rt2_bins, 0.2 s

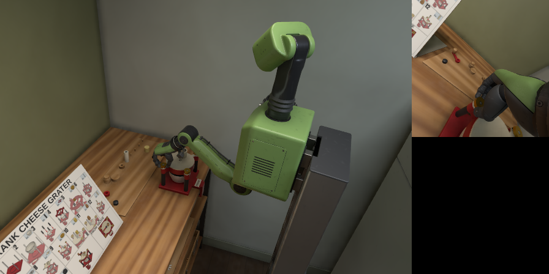R 501 -162 998, 5 -12 -99, 99 15 3, 20, tips 13 28 124, 23 61 125, 6 64 125, -10 41 57. Base. Camera -25 720 1849, 30 -78 -56, -91 -41 9

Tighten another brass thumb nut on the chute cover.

0 128 128 128 143 129 107 243 129 132 126 128 127 128 128 127 127 128 128 128 128 128 128
